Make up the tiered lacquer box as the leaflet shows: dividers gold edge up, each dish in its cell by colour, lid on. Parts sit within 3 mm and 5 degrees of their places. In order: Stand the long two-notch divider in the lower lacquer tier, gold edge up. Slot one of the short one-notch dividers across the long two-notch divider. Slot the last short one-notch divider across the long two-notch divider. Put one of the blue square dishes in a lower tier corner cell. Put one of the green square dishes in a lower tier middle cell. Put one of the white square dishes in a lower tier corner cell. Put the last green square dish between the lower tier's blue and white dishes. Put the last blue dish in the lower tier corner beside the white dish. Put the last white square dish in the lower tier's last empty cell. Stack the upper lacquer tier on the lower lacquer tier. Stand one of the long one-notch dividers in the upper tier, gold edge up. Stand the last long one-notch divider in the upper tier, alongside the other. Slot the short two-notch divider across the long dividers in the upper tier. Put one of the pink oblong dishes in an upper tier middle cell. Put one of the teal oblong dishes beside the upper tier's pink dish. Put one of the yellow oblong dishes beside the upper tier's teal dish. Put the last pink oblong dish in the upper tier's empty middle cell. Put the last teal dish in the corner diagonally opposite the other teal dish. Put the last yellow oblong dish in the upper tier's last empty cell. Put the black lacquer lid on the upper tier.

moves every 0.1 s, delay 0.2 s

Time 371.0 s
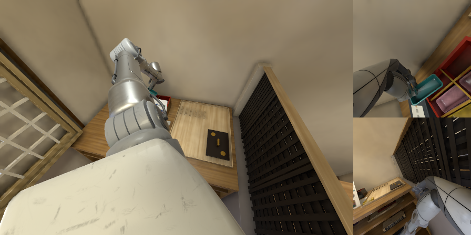C549 R536660200464552577586486550104t509490633i525612635m506613635r489613631e454607144 L443649465448585486485475404000t517458634i525444634m506445632r489457571e449549376 E564548

L500515499
L501520499500500501500
L500521499
L500519498
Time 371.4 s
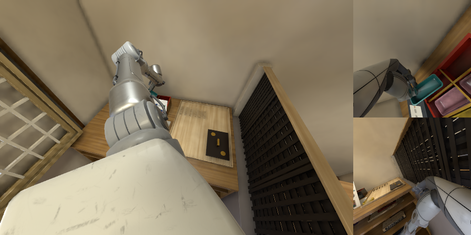C549 R536660201464552577586486550104t509490633i525612635m506613635r489613631e454607144 L443654466447584487488477403000t517458634i525444634m506445632r489457571e451555377 E564548

L501514498
L501506499
Lt501496499i499502500m500502500
Lt501492499i500501500
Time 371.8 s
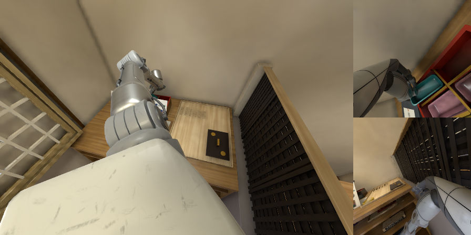C549 R536660200464552577586486550104t509490633i525612635m506613635r489613631e454607144 L443662465447584487488477403000t517459634i524445633m506445632r489457571e452561377 E564548

Lt502490498m500503500
Lt500502499i500496500m500496500
L500501498
hold
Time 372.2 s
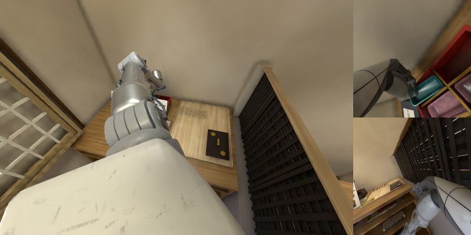C549 R536660201464552577586486550104t509490633i525612635m506613635r489613631e454607145 L443662466447584487488477403000t517460635i524445633m506445633r489457571e452562377 E564548

Lt500503498i499495501m500495501
Lt499505499i500494502m500494502
Lt499506500i500493503
Lt499503501i501493503m500498501
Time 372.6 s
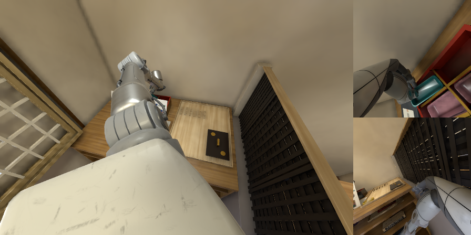C549 R536660201464552577586486550104t509490633i525612635m506613635r489613631e454607145 L443662466447584487488477403006t516464633i523444632m506439633r489457571e452562377 E564548

Lt500500501i502493503
hold
Li502493503
L501501499i502493503
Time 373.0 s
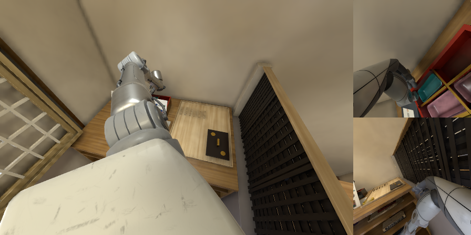C549 R536660201464552577586486550104t509490633i525612635m506613635r489613631e454607145 L443662466447584487488477403012t516467634i524444632m506436634r489457571e452561377 E564548

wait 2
L501488499i500493503
L503475498500500499500
L511466491500498497500i499495501
L521465482499496494500t500499500i500496500m500499500
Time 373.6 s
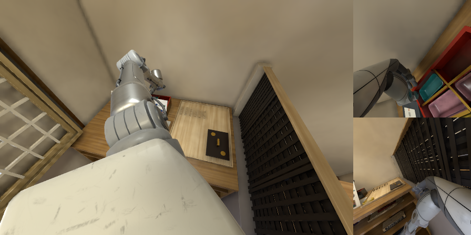C549 R536660201464552577586486550104t509490633i525612635m506613635r489613631e454607144 L443657465447584487488477403015t516467634i524437635m506436634r489457571e450556377 E564548

L532472474498494492500i501498500m500499501
L540482469498493491500
L543490467498493491500
L543495467498492490500
